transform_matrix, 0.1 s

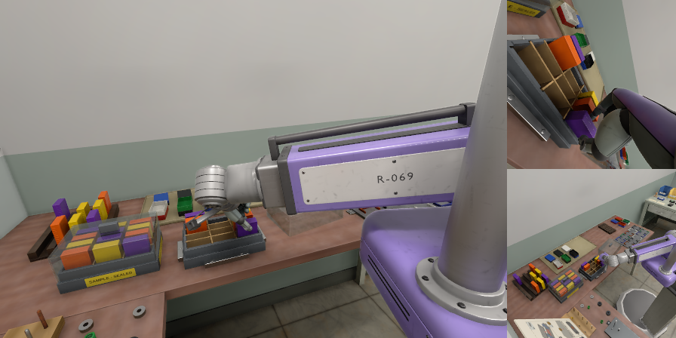R 313 434 95, 22 -46 -86, 95 29 9, 13, tips 15 25 122, 15 72 123, 7 35 80, -8 29 74, -18 32 65. Base. Camera -254 394 441, 95 2 -33, 0 -100 -5
matrix: -0.208 0.952 0.225 0.313 0.841 0.291 -0.456 0.434 -0.500 0.094 -0.861 0.095; gripper: 0.013; thumb: 0.015 0.025 0.122; index: 0.015 0.072 0.123; middle: 0.007 0.035 0.080; ring: -0.008 0.029 0.074; little: -0.018 0.032 0.065
base: 0.000 0.000 0.000

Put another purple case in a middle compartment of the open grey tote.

matrix: -0.287 0.920 0.268 0.316 0.817 0.381 -0.433 0.455 -0.500 0.094 -0.861 0.126; thumb: 0.015 0.024 0.122; index: 0.015 0.070 0.123; middle: 0.007 0.036 0.083; ring: -0.008 0.030 0.076; little: -0.018 0.033 0.068
